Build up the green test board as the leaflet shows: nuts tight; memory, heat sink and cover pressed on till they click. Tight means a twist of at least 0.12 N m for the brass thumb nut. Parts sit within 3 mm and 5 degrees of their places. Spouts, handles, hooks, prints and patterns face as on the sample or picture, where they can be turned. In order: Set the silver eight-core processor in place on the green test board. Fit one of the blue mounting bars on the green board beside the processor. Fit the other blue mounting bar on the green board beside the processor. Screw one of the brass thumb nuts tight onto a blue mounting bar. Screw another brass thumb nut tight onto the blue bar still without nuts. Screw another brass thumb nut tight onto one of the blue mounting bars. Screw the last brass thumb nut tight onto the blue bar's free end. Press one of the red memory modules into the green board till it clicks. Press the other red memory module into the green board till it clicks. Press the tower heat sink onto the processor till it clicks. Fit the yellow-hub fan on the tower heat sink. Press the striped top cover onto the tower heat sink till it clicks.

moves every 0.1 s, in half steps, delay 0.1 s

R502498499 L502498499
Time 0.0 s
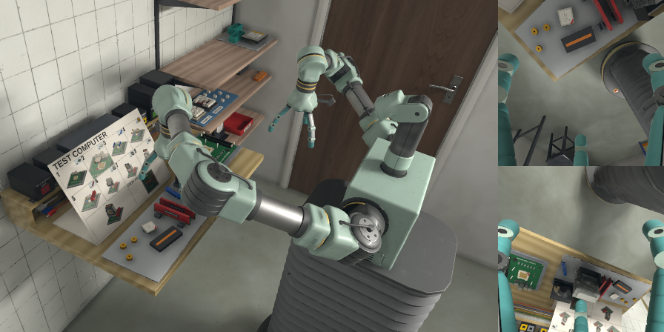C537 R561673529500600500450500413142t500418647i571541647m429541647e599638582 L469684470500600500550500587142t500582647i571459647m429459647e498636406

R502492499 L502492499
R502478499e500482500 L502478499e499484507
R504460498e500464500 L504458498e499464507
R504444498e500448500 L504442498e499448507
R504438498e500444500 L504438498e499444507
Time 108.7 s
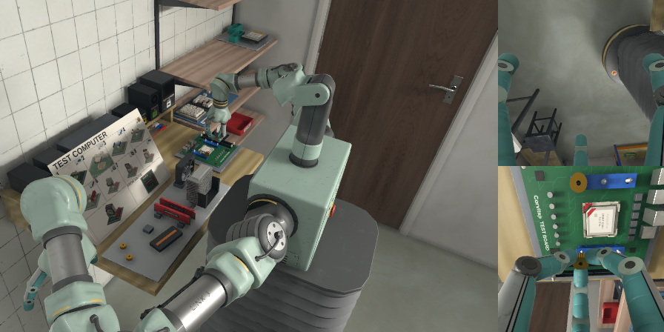C537 R498737605500600500442500582013t500486647i512507647m486508647e560652581 L436679371500600500510500599142t500582647i571459647m429459647e473643316

R506514510500492500500
hold
hold
hold
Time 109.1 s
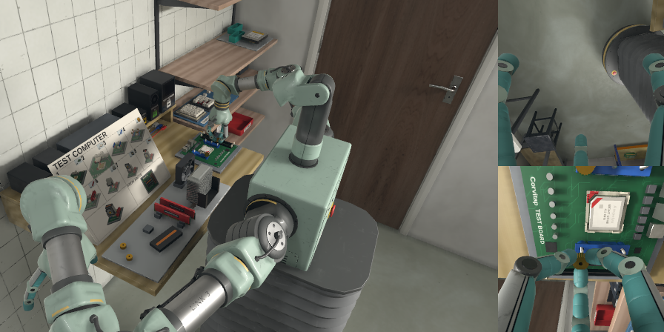C537 R498739607500600500440500580013t500486647i512507647m486508647e559653581 L436679371500600500510500599142t500582647i571459647m429459647e473643316

hold
hold
hold
R500496496
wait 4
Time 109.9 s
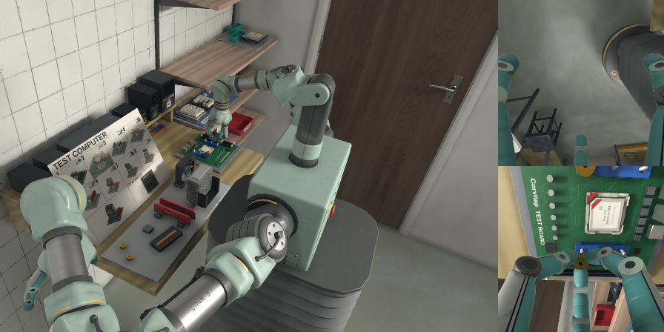C537 R498739606500600500440500580013t500486647i512507647m486508647e559653581 L436679371500600500510500599142t500582647i571459647m429459647e473643316

R499504498
R499510498
R499512496
R499512498501500502500
R499510498
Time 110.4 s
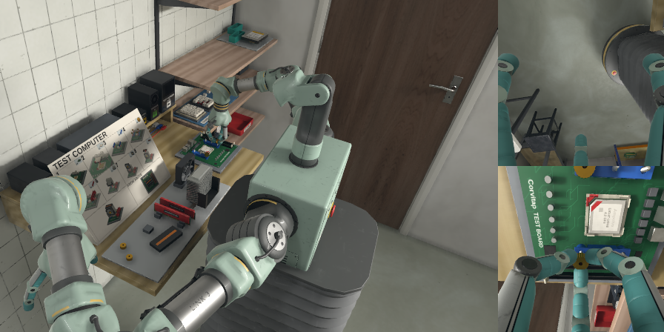C537 R498741606500600500440500580013t500486647i512507647m486508647e559654581 L436679371500600500510500599142t500582647i571459647m429459647e473643316

R502508499501508502500
R502504499500546500500t499507497i491494495m510495495
R502502499498590501500t499506497i493495496m509496496
R502498499498624501500t499506497i492496495m510495495
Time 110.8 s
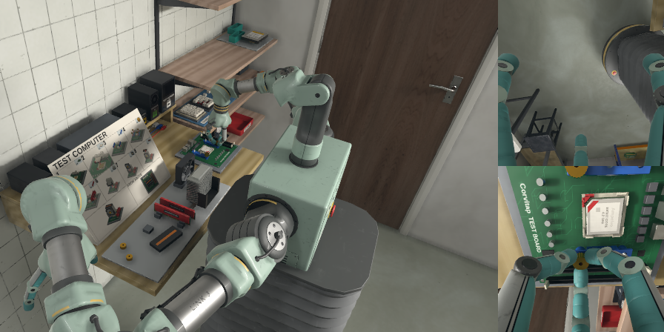C537 R498742606499600500450500587013t500486647i513506647m486508647e559655581 L436679371500600500510500599142t500582647i571459647m429459647e473643316

R501498497498640501500t499506497m509495495
R501498497499646498500t499507497i490496495m510494495
R501498497497648499500t499508496i489495494m510494494e494504502
R501498497498648501500t499508496i488494494m511493494
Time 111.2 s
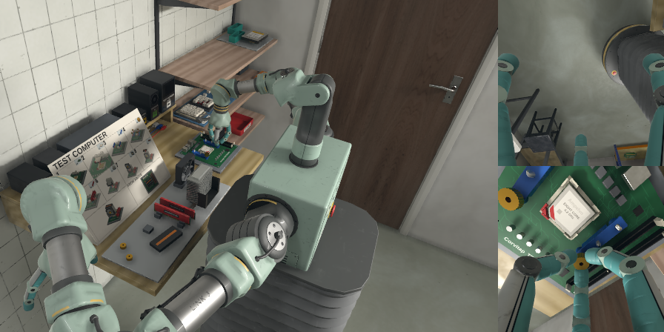C537 R498742606499600500534501594013t500486646i513507646m487508646e559656581 L436679371500600500510500599142t500582647i571459647m429459647e473643316

R501498497500648500500m511492494
R503498497500648500500t499508497
R503498497500648500500i487495494
R503498497498648501500e498502501
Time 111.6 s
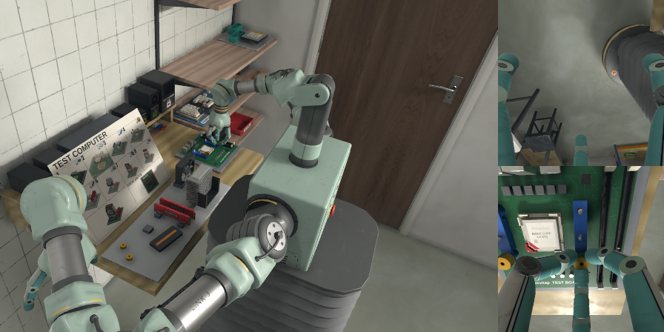C537 R498743606499600500593501538013t500487647i513507647m487508646e559657582 L436679371500600500510500599142t500582647i571459647m429459647e473643316

R503498497498648501500
R501498497497648499500
R500498496497648499500
R500498496497648499500
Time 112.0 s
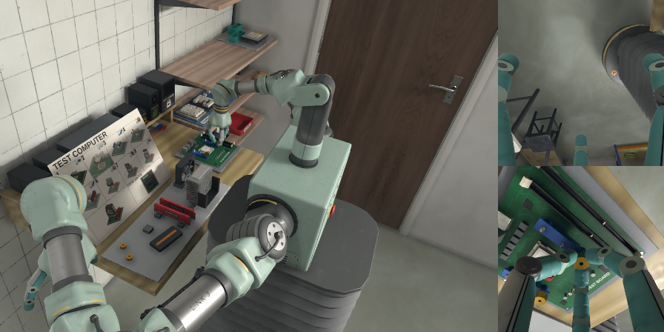C537 R498743607499600500590501457013t500486647i513507647m487508646e560658582 L436679371500600500510500599142t500582647i571459647m429459647e473643316

R500498496498648501500
R500498496498648501500
R500498496498648501500
R500498496498648501500e492500501
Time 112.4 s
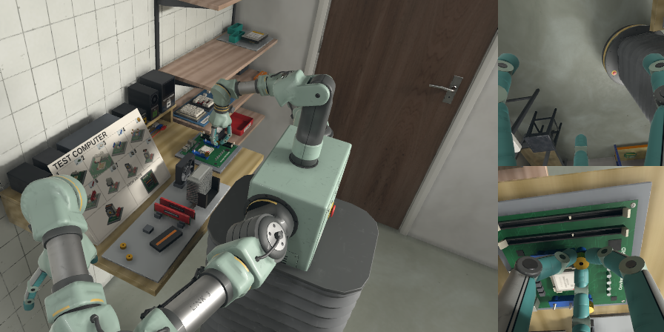C537 R498743607499600500529500404013t500486647i513507647m487508646e560659582 L436679371500600500510500599142t500582647i571459647m429459647e473643316

R500498496497648499500
R499498496497648499500
R499498496497648499500
R499498496500648500500
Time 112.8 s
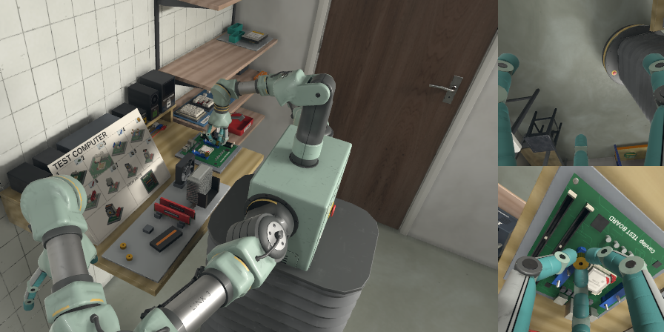C537 R498743606499600500458499409013t500486647i513507647m487508646e560659582 L436679371500600500510500599142t500582647i571459647m429459647e473643316

R499498496500648500500
R499498496500648500500
R499498498498648501500t499509495i488497494
R499498498498648501500
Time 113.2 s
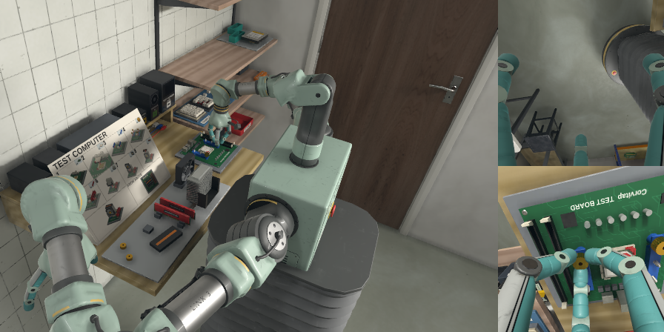C537 R498743606499600500402499480013t500486647i512507646m486507646e561661581 L436679371500600500510500599142t500582647i571459647m429459647e473643316

R499498498498640501500
R499498498500602500500
hold
hold
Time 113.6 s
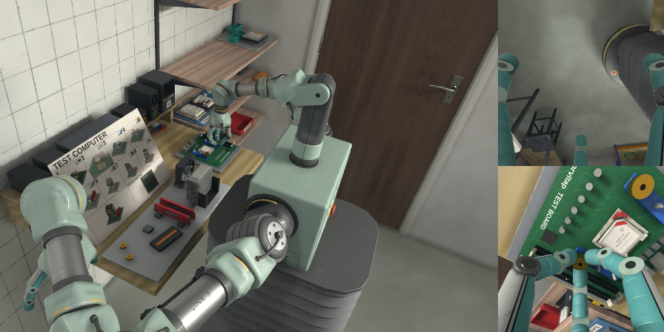C537 R498743606499600500409500541013t500486646i512507646m486507647e561662581 L436679371500600500510500599142t500582647i571459647m429459647e473643316

hold
hold
hold
R503498501500496500500t500505498i495498497m506497497
R503498503500486500500t500501500i499500500m501500500
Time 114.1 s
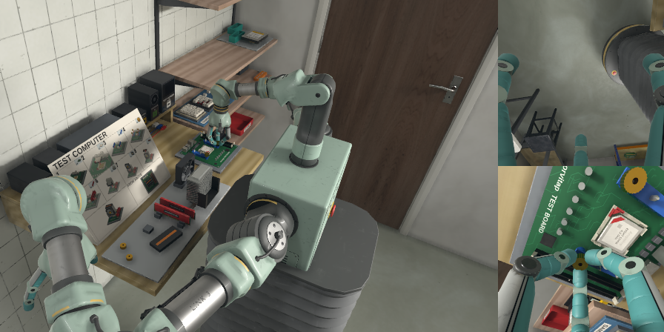C537 R498743606499600500410500543013t500486646i511507646m486507647e561662581 L436679371500600500510500599142t500582647i571459647m429459647e473643316

R505496502500450500500t500498500i501501500m499501500
R503496503500408500500t500497500i502501500m498501500
R503494501500376500500m498501500e494490500
R503494501500360500500
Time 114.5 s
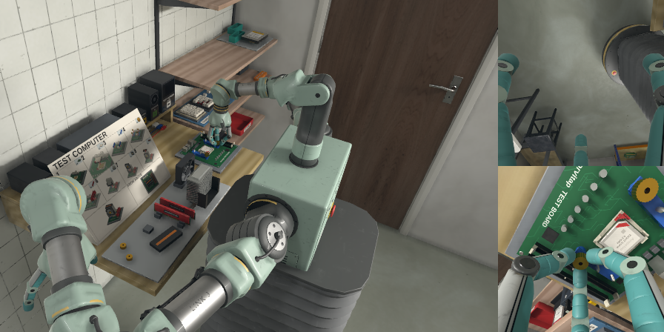C537 R498742606500600500402500522017t500483647i514508647m484508647e561662581 L436679371500600500510500599142t500582647i571459647m429459647e473643316

R504494499500356500500
R504494499502354499500
R503496497502354499500
R503498497500352500500e489488500
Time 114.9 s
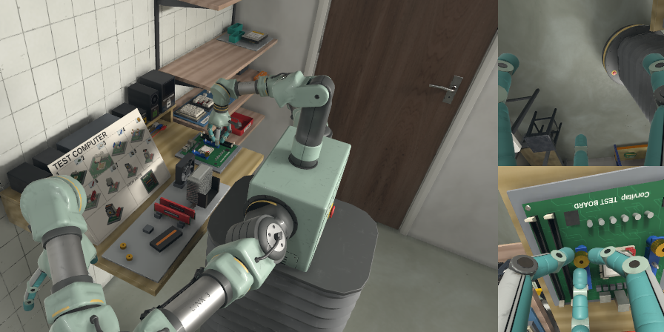C537 R498742607500600500422500438020t500482647i515509647m483508647e561660582 L436679371500600500510500599142t500582647i571459647m429459647e473644316

R502498499500352500500i501500500m501500500
R500496500500354500500t500499500
R502498499500354500500m501501500
R501498497500354500500
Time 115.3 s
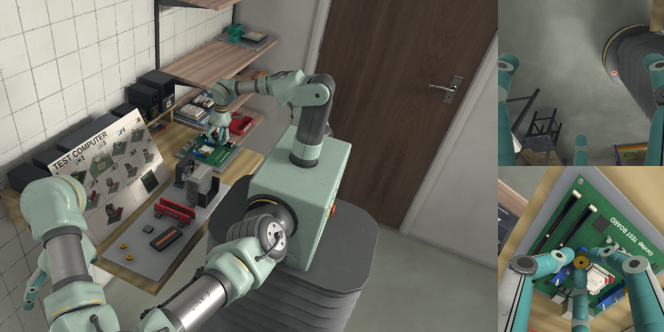C537 R498742607500600500483500402020t500482647i515509647m484508647e560659582 L436679371500600500510500599142t500582647i571459647m429459647e473643316

R502498499501354502500
R502496499501354502500
R502496499500352500500
R502496499500352500500
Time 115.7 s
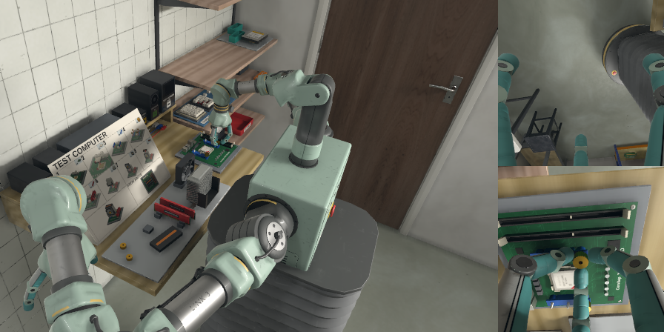C537 R498742607499600500568500427021t500481647i515509647m484509647e560658582 L436679371500600500510500599142t500582647i571459647m429459647e473643316

R501498497500354500500
R501498497500354500500e489492500
R501498497500354500500
R502496499501354502500
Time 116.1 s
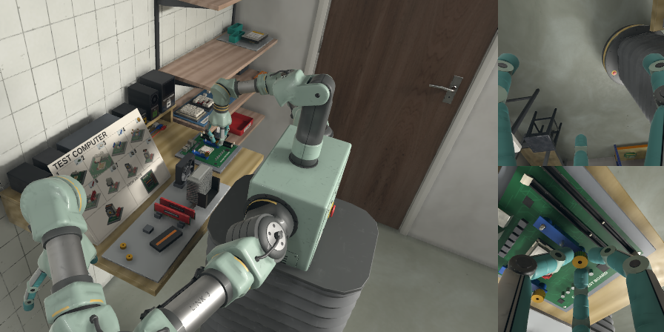C537 R498742606500600500599500490021t500481647i515509647m484509647e560658581 L436679371500600500510500599142t500582647i571459647m429459647e473643316

R502498499501354502500
R502498499501354502500
R502498499500352500500
R502498499500352500500
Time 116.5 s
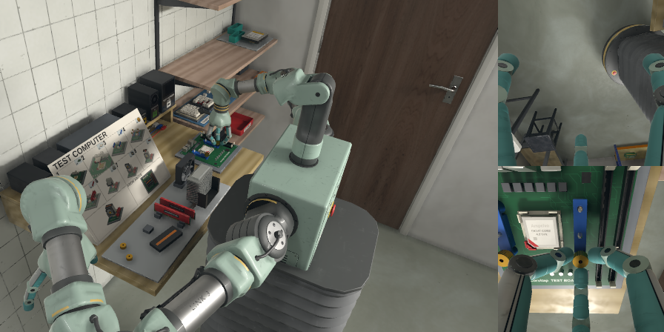C537 R498742606499600500568500573021t500481647i515509647m484509647e559656581 L436679371500600500510500599142t500582647i571459647m429459647e473643315

R502498499502352499500e489492498 Le497498503
R502498499502354499500
R501500497500354500500
R501500497500362500500
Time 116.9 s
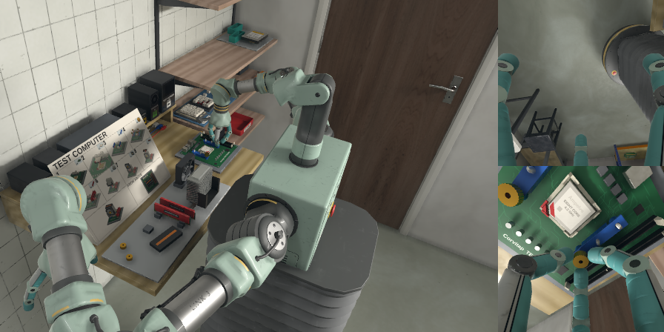C537 R498742607500600500492500600021t500481647i515509647m484509647e558655581 L436679371500600500510500599142t500582647i571459647m429459647e473643316

R502500499500400500500
R502498499500444500500
hold
hold
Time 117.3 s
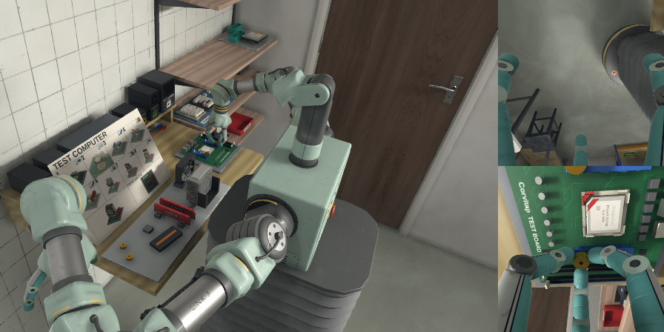C537 R498743606500600500443500582021t500481647i515509647m484509647e558655581 L436679371500600500510500599142t500582647i571459647m429459647e473643316

R502498499500498500500
hold
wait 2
R502498499500504500500t500506500i496497500m505497500
R504498499500514500500
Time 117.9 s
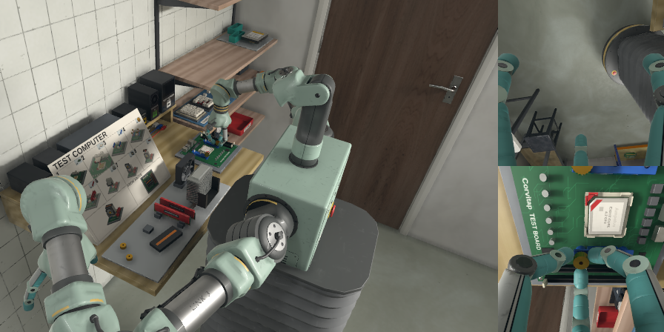C537 R498743607500600500441500581021t500481647i515509647m484509647e558655581 L436679371500600500510500599142t500582647i571459647m429459647e473643316

R504498499500552500500t500506500i496497500m505497500
R502498499500594500500t500503499i498499499m502499499
R502500499500626500500t500506497i493496496m506496496
R502500499500640500500t500509495i488494493m510493493e496504501
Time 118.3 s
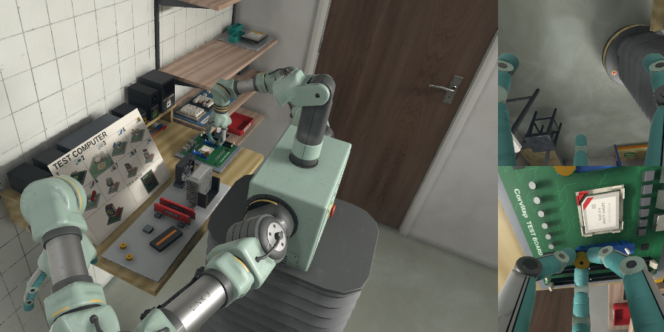C537 R498743606500600500470500595015t500485648i514508648m487508648e558656581 L436679371500600500510500599142t500582647i571459647m429459647e473643316

R502500499500644500500t500510495i487493493m512492493
R502498499500646500500t500510495m511493494
R502498499500646500500i488494494
R502498499500646500500
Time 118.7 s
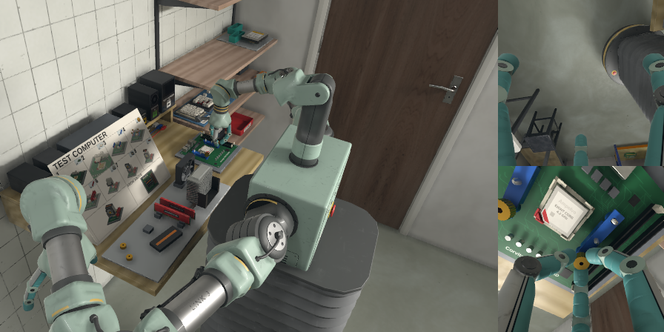C537 R498743606500600500548500588013t500485647i513507647m488507647e559657581 L436679371500600500510500599142t500582647i571459647m429459647e473643315

R503498501502646499500
R503498501502646499500e498500501
R503498501500648500500
R503498501500648500500
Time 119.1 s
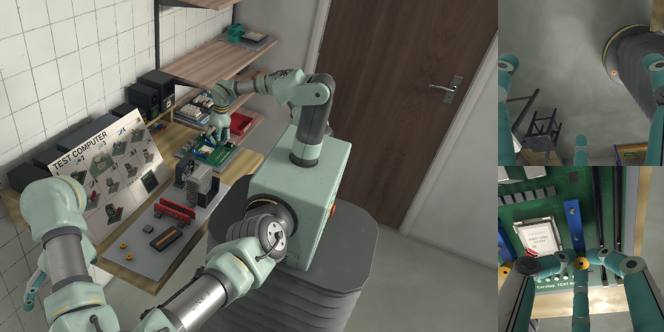C537 R498743606500600500594500535013t500485647i513507647m488507647e559657581 L436679371500600500510500599142t500582647i571459647m429459647e473643315

R504498499500648500500
R504498499500646500500
R504498499500646500500
R504498499500646500500
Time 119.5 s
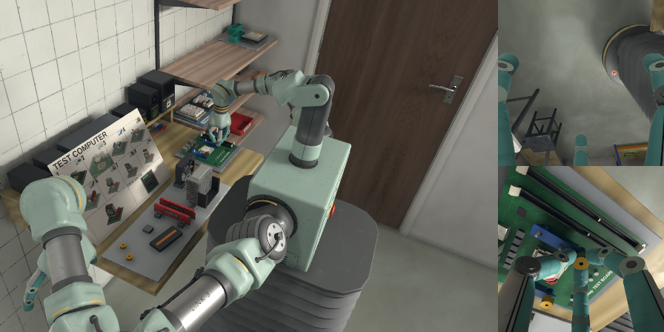C537 R498743606500600500584500446013t500485647i513507647m487507647e559658582 L436679371500600500510500599142t500582647i571459647m429459647e473643316

R504498499500646500500
R504498499500646500500e496502500
R504498499500646500500
R504498499500646500500
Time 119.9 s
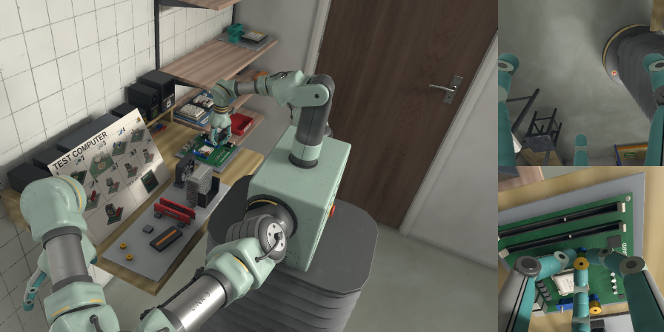C537 R498743607500600500518500402013t500485647i513507647m487507647e560659582 L436679371500600500510500599142t500582647i571459647m429459647e473643316

R504498499500648500500
R504498499498648501500
R504498499498648501500
R504498499500646500500
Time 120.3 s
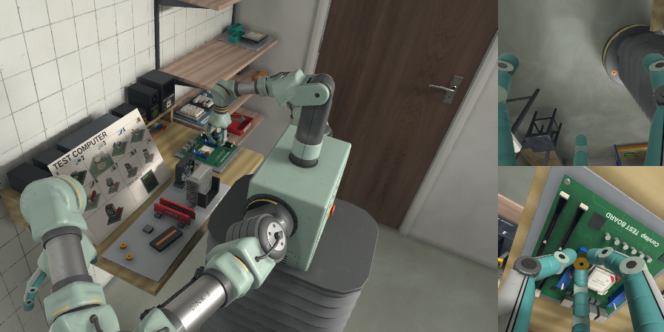C537 R498743607500600500440500420013t500486647i513508647m487507647e561660581 L436679371500600500510500599142t500582647i571459647m429459647e473643316

R504498499500646500500
R502498499500646500500e496506500
R502498499500646500500
R502498499500640500500
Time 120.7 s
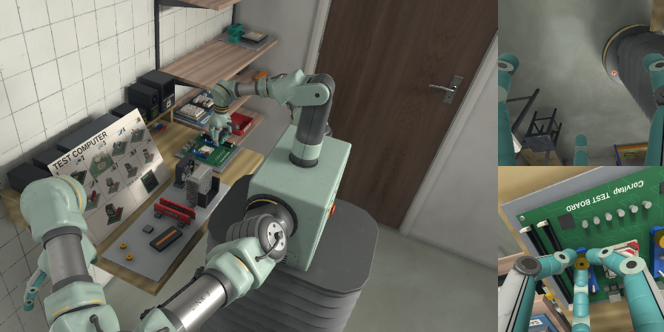C537 R498743607500600500402500480013t500486647i513508647m488507647e561661581 L436679371500600500510500599142t500582647i571459647m429459647e473643316

R502496499500602500500
hold
hold
R502498499
